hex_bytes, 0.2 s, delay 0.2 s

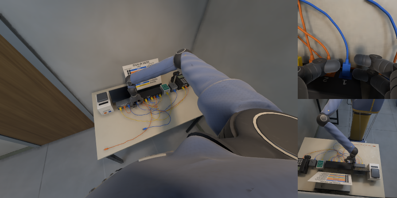R -127 909 623, 7 99 8, -91 10 -40, 24, tips 0 -25 160, 15 21 160, -15 21 160. Base. Camera 937, 0 79 61, 100 0 0

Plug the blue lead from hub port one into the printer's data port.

8867E870A800800800DB38008167F1800800800800800800800800800
